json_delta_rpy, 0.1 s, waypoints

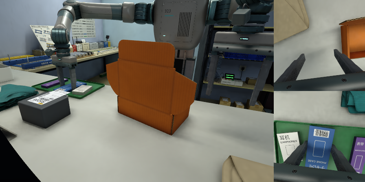R 526 -470 17, 0 0 -100, -5 -100 0, 73. L 623 255 147, 0 0 -100, -23 -97 0, 96. Base. Camera 1093 171 311, -86 -36 -37, -40 92 2

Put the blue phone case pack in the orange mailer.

{"right": {"position": {"x": 0.3, "y": 0.0, "z": 9.7}, "rotation": {"roll": 0.0, "pitch": -0.1, "yaw": -0.1}, "grip": 0.51}, "left": {"position": {"x": 0.1, "y": 0.4, "z": -0.4}, "rotation": {"roll": 0.7, "pitch": -0.3, "yaw": -0.1}}, "base": {"forward": 0.3, "left": 0.7, "turn_left": 0.0}}
